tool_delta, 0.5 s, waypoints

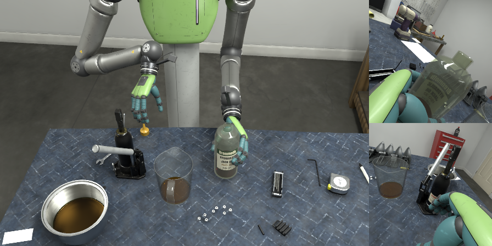R -132 872 971, 24 92 -31, -55 -13 -82, 72, tips 15 5 125, 21 91 126, 4 93 125, -12 95 122, -27 92 108. L 104 892 795, -59 36 -73, -77 4 64, 66, tips 17 -9 124, 20 -91 127, 4 -88 125, -13 -92 122, -28 -91 109. Camera 1006, -2 69 73, 100 2 0

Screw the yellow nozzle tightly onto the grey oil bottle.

R454497503516469479508t500494500i500503500m499501500r500500500l499503498 L481505502499500500485t502461491i500512501m500514498r501505500l500502501
